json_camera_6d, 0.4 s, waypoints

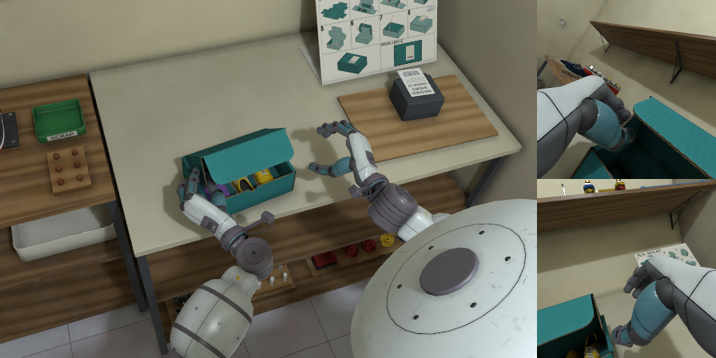R 128 -74 1342, -73 -10 68, 28 -94 17, 70, tips 21 12 153, 30 103 154, 6 103 154. L -166 -1 1329, -17 -66 73, 91 18 37, 0, tips 25 -47 153, 31 -71 157, 6 -64 153. Base. Camera 1995, 7 -60 -80
{"right": {"position": [0.128, -0.074, 1.342], "rotation": [-0.626, -0.318, -0.712, 0.284, -0.943, 0.171], "gripper": 0.070, "thumb": [0.021, 0.012, 0.153], "index": [0.030, 0.103, 0.154], "middle": [0.006, 0.103, 0.154]}, "left": {"position": [-0.166, -0.001, 1.329], "rotation": [0.374, -0.733, -0.569, 0.912, 0.178, 0.371], "gripper": 0.000, "thumb": [0.025, -0.047, 0.153], "index": [0.031, -0.071, 0.157], "middle": [0.006, -0.064, 0.153]}, "base": [0.000, 0.000, 0.000]}

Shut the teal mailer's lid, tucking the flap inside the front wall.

{"right": {"position": [0.126, -0.087, 1.315], "rotation": [-0.808, -0.001, -0.589, -0.170, -0.957, 0.234], "gripper": 0.070, "thumb": [0.021, 0.012, 0.153], "index": [0.030, 0.102, 0.155], "middle": [0.006, 0.103, 0.154]}, "left": {"position": [-0.165, 0.000, 1.333], "rotation": [0.378, -0.739, -0.557, 0.912, 0.192, 0.363], "gripper": 0.000, "thumb": [0.021, -0.059, 0.149], "index": [0.029, -0.053, 0.151], "middle": [0.006, -0.064, 0.152]}, "base": [0.000, 0.000, 0.000]}
